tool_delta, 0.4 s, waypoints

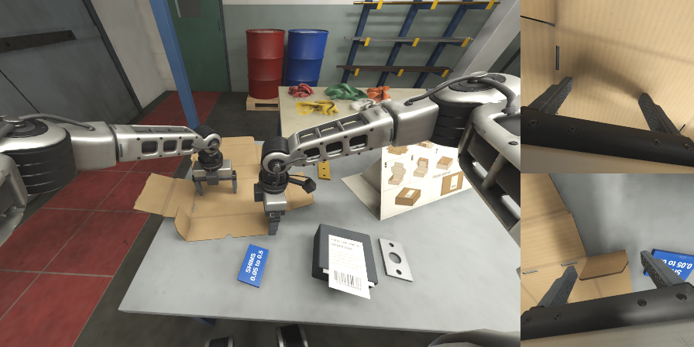R 26 426 277, -3 100 -1, 10 -1 -100, 100. L -145 460 391, -2 100 1, 100 2 9, 104. Base. Head -8 44. Camera 479, 0 69 72, 100 0 0

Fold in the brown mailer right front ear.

R501502500500500500500 L499501499500500500500 B500500500 E500499
